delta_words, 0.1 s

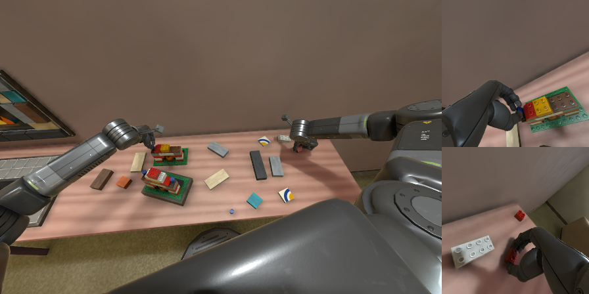R 393 648 463, 0 100 0, 91 0 42, 26, tips 15 26 124, 24 67 125, 6 67 125, -10 43 56, -22 41 51. L -299 542 404, 0 100 1, 25 1 -97, 6, tips 16 -36 124, 23 -58 125, 6 -56 123, -10 -40 62, -21 -40 56. Base. Head -20 54. Camera 663, 0 81 59, 100 0 0

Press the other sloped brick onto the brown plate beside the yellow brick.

R away 1 close 15t502520494i499491498m500490496r500499500l501499501 L left 1 up 8 tipaway 0 open 29t499515501i500486501m500485502r500500503l500500502 B500500500
